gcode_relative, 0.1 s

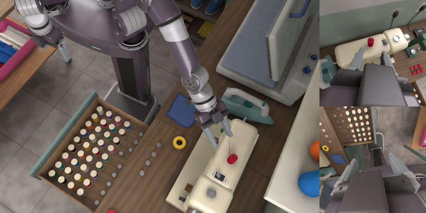R 286 10 1297, 0 0 -100, 0 -100 0, 94. L 301 662 1252, 34 65 -68, 86 -50 -5, 52. Camera 647 612 2099, -38 -19 -91, -46 89 0

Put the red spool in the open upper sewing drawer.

T2 G91 G1 X2.5 Y4.3 Z-0.6 A0.2 B-1.2 C0.9 S51.6
